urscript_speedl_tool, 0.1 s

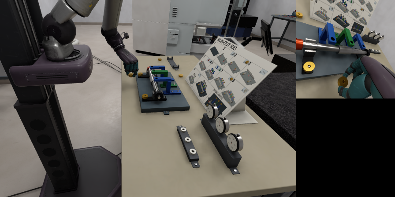R -77 387 826, 0 100 0, 86 0 -50, 11, tips 15 28 125, 16 65 125, 6 44 64, -10 41 58, -21 38 54. Base. Camera 1331, 2 55 84, 100 -4 0

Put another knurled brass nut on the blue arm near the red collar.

speedl(in_tool([0.017, 0.034, -0.074, -0.07, -0.03, -0.70]), a=5)
rq_move(255)
set_thumb([0.000, 0.000, 0.000])
set_index([0.000, 0.000, 0.000])
set_middle([0.000, 0.000, 0.000])
set_ring([0.000, 0.000, 0.000])
set_little([0.000, 0.000, 0.000])
set_base([0.000, 0.000, 0.00])
